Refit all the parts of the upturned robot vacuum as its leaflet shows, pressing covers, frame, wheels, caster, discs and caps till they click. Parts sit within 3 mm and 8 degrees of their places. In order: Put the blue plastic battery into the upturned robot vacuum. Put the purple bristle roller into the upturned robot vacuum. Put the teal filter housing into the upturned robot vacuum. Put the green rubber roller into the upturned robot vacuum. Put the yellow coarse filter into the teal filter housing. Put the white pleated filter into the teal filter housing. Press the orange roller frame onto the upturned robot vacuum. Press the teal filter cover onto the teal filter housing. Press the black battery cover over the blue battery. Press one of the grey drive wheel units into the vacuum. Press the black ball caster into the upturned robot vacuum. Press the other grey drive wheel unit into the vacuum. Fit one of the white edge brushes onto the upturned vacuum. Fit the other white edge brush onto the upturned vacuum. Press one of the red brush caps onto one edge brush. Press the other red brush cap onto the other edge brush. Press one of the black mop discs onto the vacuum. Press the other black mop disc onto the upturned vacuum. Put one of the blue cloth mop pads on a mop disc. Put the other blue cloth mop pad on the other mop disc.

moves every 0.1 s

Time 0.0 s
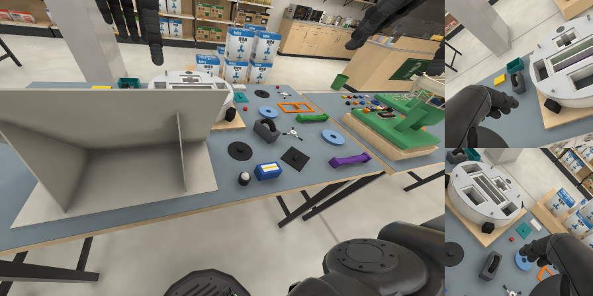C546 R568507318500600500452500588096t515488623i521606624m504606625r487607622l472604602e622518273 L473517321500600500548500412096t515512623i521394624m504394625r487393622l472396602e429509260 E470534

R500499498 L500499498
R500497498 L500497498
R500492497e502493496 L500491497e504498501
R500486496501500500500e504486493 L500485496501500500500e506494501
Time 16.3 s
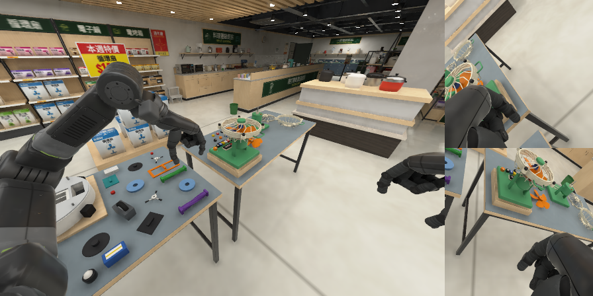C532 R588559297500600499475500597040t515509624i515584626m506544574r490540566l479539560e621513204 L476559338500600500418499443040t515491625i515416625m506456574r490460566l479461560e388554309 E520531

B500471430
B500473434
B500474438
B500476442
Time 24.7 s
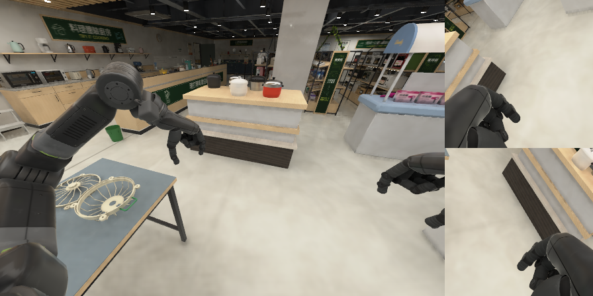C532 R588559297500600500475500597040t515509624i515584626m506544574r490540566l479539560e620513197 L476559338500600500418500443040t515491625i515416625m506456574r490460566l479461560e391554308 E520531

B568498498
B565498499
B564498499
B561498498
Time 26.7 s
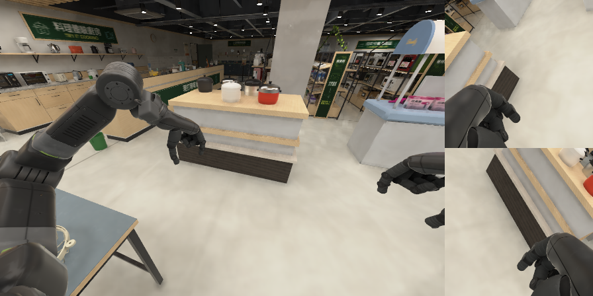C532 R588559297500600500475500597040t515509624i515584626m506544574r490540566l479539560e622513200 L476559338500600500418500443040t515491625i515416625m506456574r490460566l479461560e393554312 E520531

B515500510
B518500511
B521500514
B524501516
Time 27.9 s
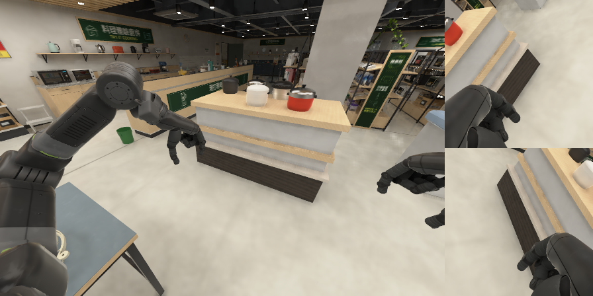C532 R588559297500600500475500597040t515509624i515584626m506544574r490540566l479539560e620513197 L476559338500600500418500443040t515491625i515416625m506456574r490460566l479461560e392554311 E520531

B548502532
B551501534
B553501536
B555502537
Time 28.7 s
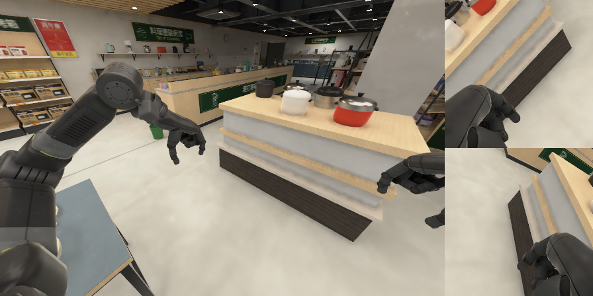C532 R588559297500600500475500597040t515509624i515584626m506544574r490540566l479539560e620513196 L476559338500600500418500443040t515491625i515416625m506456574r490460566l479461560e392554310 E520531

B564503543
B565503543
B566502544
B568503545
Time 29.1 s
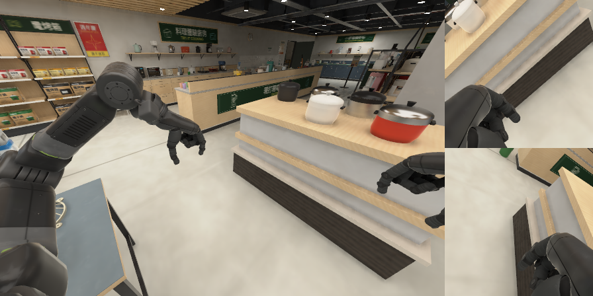C532 R588559297500600500475500597040t515509624i515584626m506544574r490540566l479539560e620513195 L476559338500600500418500443040t515491625i515416625m506456574r490460566l479461560e392554310 E520531

B568503546
B568503546
B569503546
B571503547
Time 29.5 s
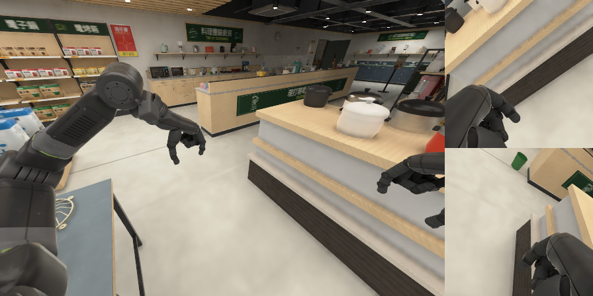C532 R588559297500600500475500597040t515509624i515584626m506544574r490540566l479539560e620513195 L476559338500600500418500443040t515491625i515416625m506456574r490460566l479461560e392554310 E520531

B571503548
B571503548
B571503548
B571503548
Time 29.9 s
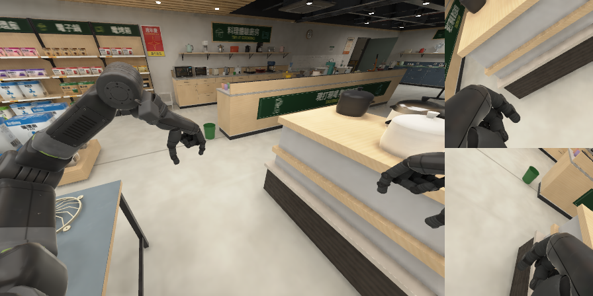C532 R588559297500600500475500597040t515509624i515584626m506544574r490540566l479539560e619513195 L476559338500600500418500443040t515491625i515416625m506456574r490460566l479461560e392554310 E520531

B570503547
B570503546
B570503547
B569503546
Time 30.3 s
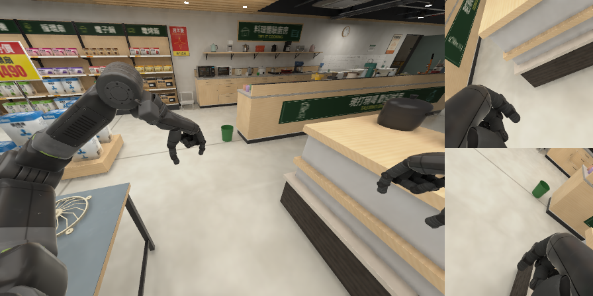C532 R588559297500600499475500597040t515509624i515584626m506544574r490540566l479539560e619513195 L476559338500600500418500443040t515491625i515416625m506456574r490460566l479461560e392554310 E520531

B568503545
B567503545
B567503545
B565502543
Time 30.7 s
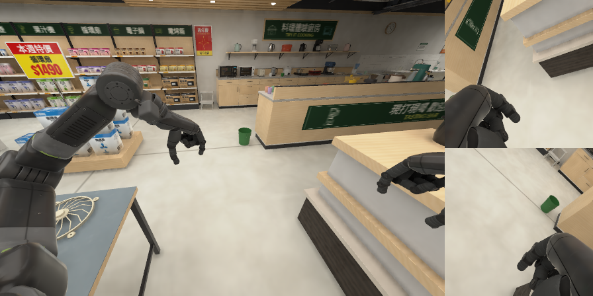C532 R588559297500600499475500597040t515509624i515584626m506544574r490540566l479539560e620513195 L476559338500600500418500443040t515491625i515416625m506456574r490460566l479461560e392554310 E520531

B564502543
B562502542
B560503540
B558502539
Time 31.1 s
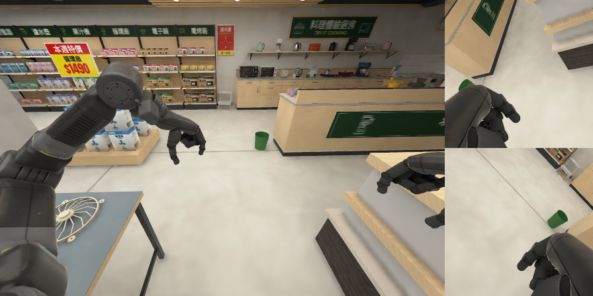C532 R588559297499600499475500597040t515509624i515584626m506544574r490540566l479539560e620513196 L476559338500600500418499443040t515491625i515416625m506456574r490460566l479461560e392554310 E520531

B557502538
B555502537
B553502535
B551501534
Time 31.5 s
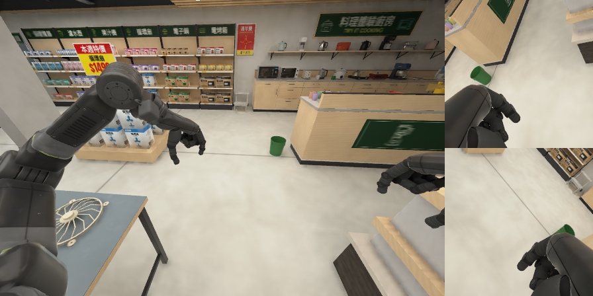C532 R588559297500600499475500597040t515509624i515584626m506544574r490540566l479539560e620513196 L476559338500600500418500443040t515491625i515416625m506456574r490460566l479461560e392554310 E520531

B549501533
B545502531
B543502529
B541501527
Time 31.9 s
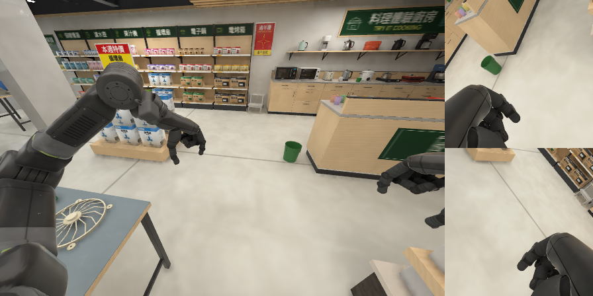C532 R588559297500600499475500597040t515509624i515584626m506544574r490540566l479539560e620513197 L476559338500600500418500443040t515491625i515416625m506456574r490460566l479461560e392554310 E520531

B538500525
B535501524
B533501522
B530500519
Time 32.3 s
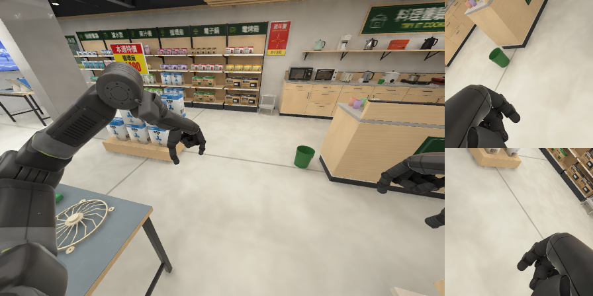C532 R588559297500600499475501597040t515509624i515584626m506544574r490540566l479539560e621513198 L476559338500600500418500443040t515491625i515416625m506456574r490460566l479461560e392554310 E520531

B527500518
B523501516
B520501514
B517500512
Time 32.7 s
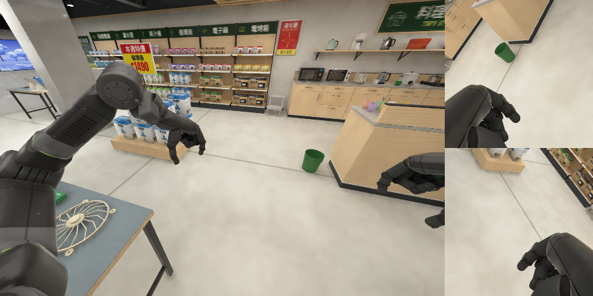C532 R588559297500600499475501597040t515509624i515584626m506544574r490540566l479539560e621513199 L476559338500600500418500443040t515491625i515416625m506456574r490460566l479461560e392554311 E520531

B515500510
B512500507
B508500505
B504500503
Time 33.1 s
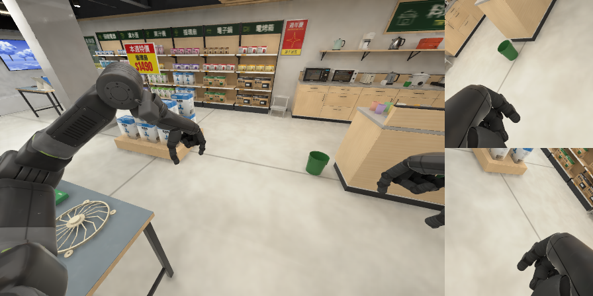C532 R588559296500600499475501597040t515509624i515584626m506544574r490540566l479539560e621513199 L476559338500600500418499443040t515491625i515416625m506456574r490460566l479461560e392554311 E520531

hold
hold
hold
hold
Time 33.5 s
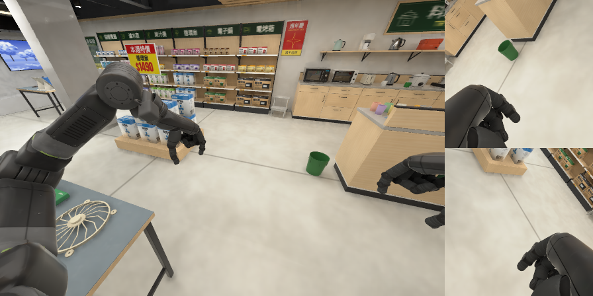C532 R588559297500600500475500597040t515509624i515584626m506544574r490540566l479539560e622513201 L476559338500600500418500443040t515491625i515416625m506456574r490460566l479461560e392554312 E520531

hold
hold
B502500501
B505500504
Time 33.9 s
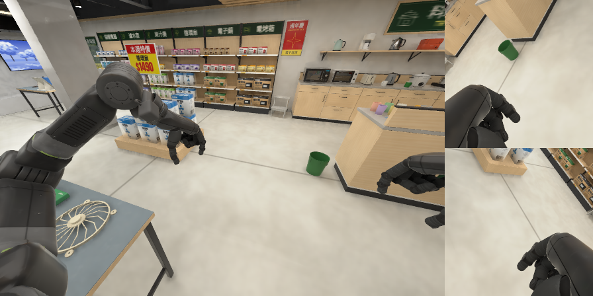C532 R588559297500600500475500597040t515509624i515584626m506544574r490540566l479539560e622513200 L476559338500600500418500443040t515491625i515416625m506456574r490460566l479461560e392554312 E520531

B509500506
B512499508
B515499511
B519499513
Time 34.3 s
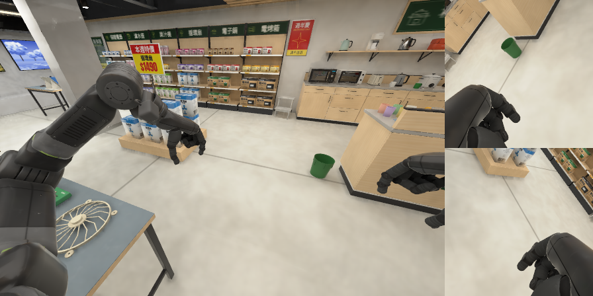C532 R588559297500600500475500597040t515509624i515584626m506544574r490540566l479539560e621513199 L476559338500600500418500443040t515491625i515416625m506456574r490460566l479461560e392554311 E520531

B522499515
B525499518
B528499520
B531499522
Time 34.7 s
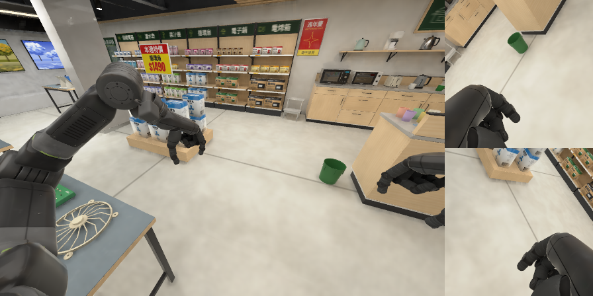C532 R588559297500600500475500597040t515509624i515584626m506544574r490540566l479539560e621513198 L476559338500600500418500443040t515491625i515416625m506456574r490460566l479461560e392554311 E520531

B534499524
B538499526
B541499528
B543499530
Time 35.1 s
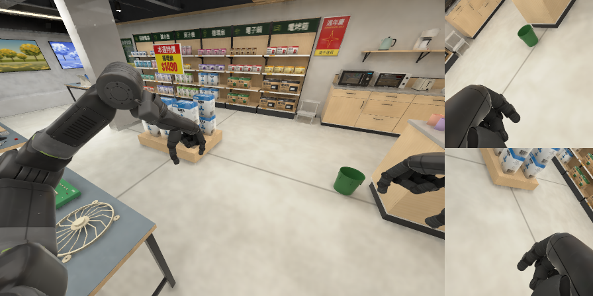C532 R588559297500600500475500597040t515509624i515584626m506544574r490540566l479539560e620513197 L476559338500600500418500443040t515491625i515416625m506456574r490460566l479461560e392554311 E520531

B545499532
B549499534
B550500535
B553500537
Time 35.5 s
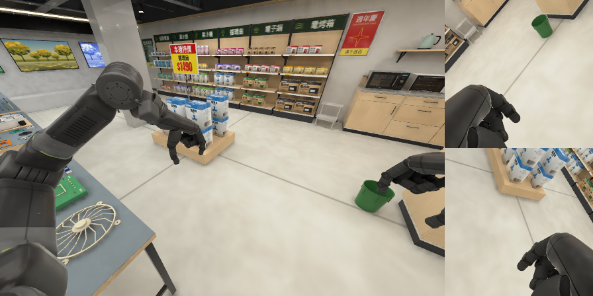C532 R588559297500600500475500597040t515509624i515584626m506544574r490540566l479539560e620513196 L476559338500600500418500443040t515491625i515416625m506456574r490460566l479461560e392554311 E520531

B555499539
B558499541
B559499541
B561499542
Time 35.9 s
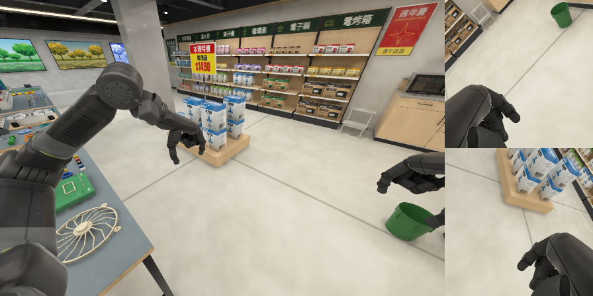C532 R588559297500600500475500597040t515509624i515584626m506544574r490540566l479539560e620513196 L476559338500600500418500443040t515491625i515416625m506456574r490460566l479461560e392554310 E520531

B563499544
B565500546
B566500547
B567500547
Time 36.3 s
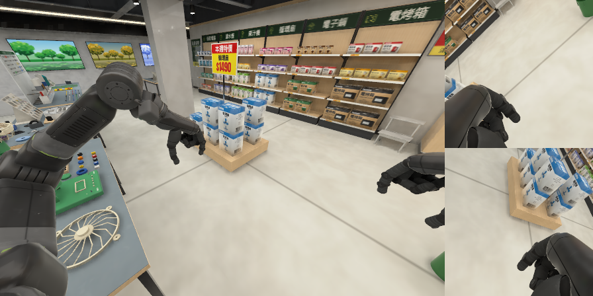C532 R588559297500600500475500597040t515509624i515584626m506544574r490540566l479539560e619513195 L476559338500600500418500443040t515491625i515416625m506456574r490460566l479461560e392554310 E520531

B568499547
B570499549
B569500549
B570500549
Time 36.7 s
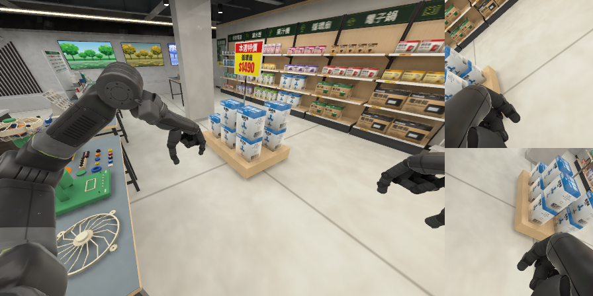C532 R588559297499600500475500597040t515509624i515584626m506544574r490540566l479539560e619513195 L476559338500600500418500443040t515491625i515416625m506456574r490460566l479461560e392554310 E520531

B571500549
B571500550
B571500550
B571499550
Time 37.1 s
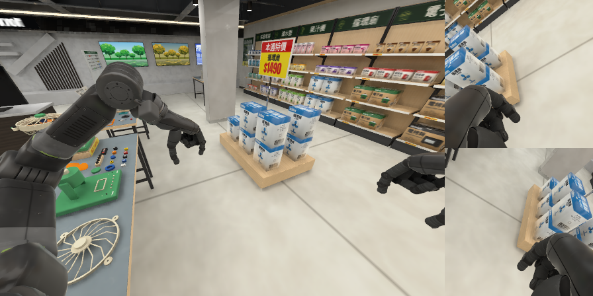C532 R588559297500600500475500597040t515509624i515584626m506544574r490540566l479539560e619513195 L476559338500600500418500443040t515491625i515416625m506456574r490460566l479461560e392554310 E520531

B572499550
B571500549
B571500550
B569500549
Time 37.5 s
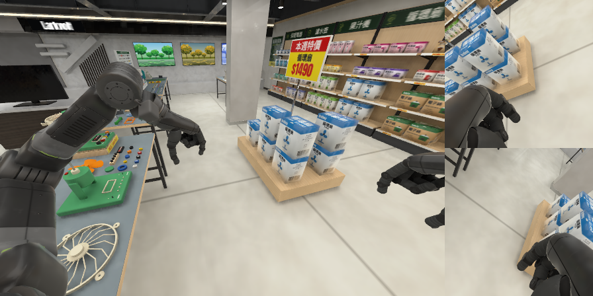C532 R588559297500600499475500597040t515509624i515584626m506544574r490540566l479539560e619513195 L476559338500600500418500443040t515491625i515416625m506456574r490460566l479461560e392554310 E520531

B569500549
B568500547
B567499547
B566499546
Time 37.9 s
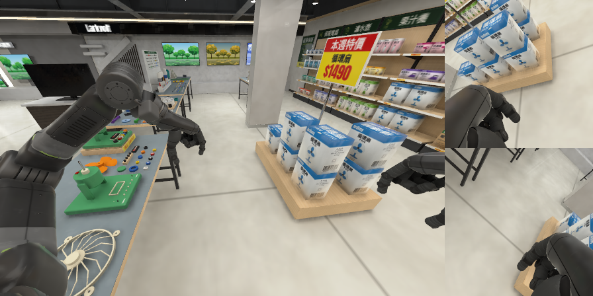C532 R588559297500600499475500597040t515509624i515584626m506544574r490540566l479539560e619513195 L476559338500600500418500443040t515491625i515416625m506456574r490460566l479461560e392554310 E520531

B564499545
B563500544
B561500543
B558499541
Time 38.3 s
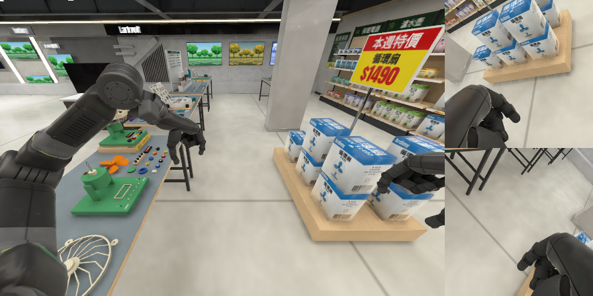C532 R588559297500600499475501597040t515509624i515584626m506544574r490540566l479539560e620513195 L476559338500600500418499443040t515491625i515416625m506456574r490460566l479461560e392554310 E520531

B556499539
B555499538
B552499536
B550499536
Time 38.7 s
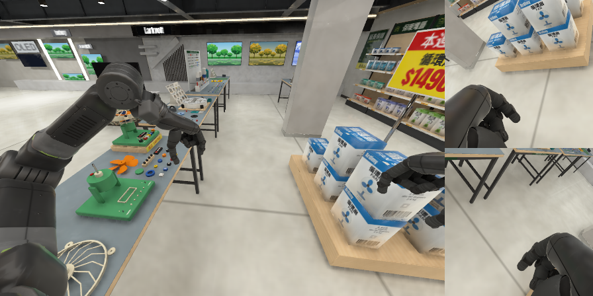C532 R588559297500600499475500597040t515509624i515584626m506544574r490540566l479539560e620513196 L476559338500600500418500443040t515491625i515416625m506456574r490460566l479461560e392554310 E520531

B547499534
B545499531
B542499529
B539499528
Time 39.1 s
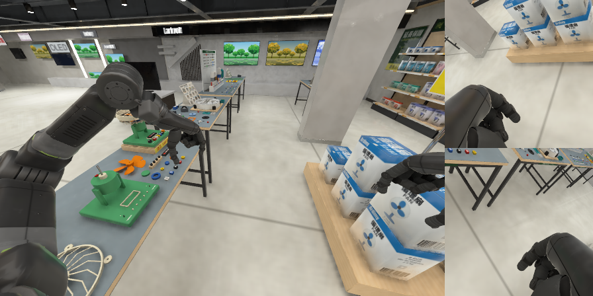C532 R588559297500600499475501597040t515509624i515584626m506544574r490540566l479539560e620513197 L476559338500600500418500443040t515491625i515416625m506456574r490460566l479461560e392554310 E520531

B537499526
B533499523
B530499521
B527499519
